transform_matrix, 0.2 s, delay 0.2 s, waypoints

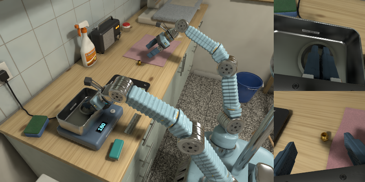R 605 -253 1002, 69 33 -64, 42 -91 -1, 94. L 690 246 995, 77 -1 -64, -1 -100 0, 9. Camera 263 677 1576, 31 -68 -67, -91 -41 -1
right matrix: 0.587 0.423 0.690 0.605 0.266 -0.906 0.328 -0.253 0.764 -0.009 -0.645 1.002; gripper: 0.094
left matrix: 0.643 -0.008 0.766 0.690 -0.002 -1.000 -0.009 0.246 0.766 0.004 -0.643 0.995; gripper: 0.009

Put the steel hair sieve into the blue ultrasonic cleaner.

right matrix: 0.605 0.374 0.703 0.622 0.244 -0.927 0.284 -0.253 0.758 0.000 -0.652 1.002
left matrix: 0.649 -0.008 0.761 0.689 0.000 -1.000 -0.011 0.245 0.761 0.007 -0.649 0.988; gripper: 0.000
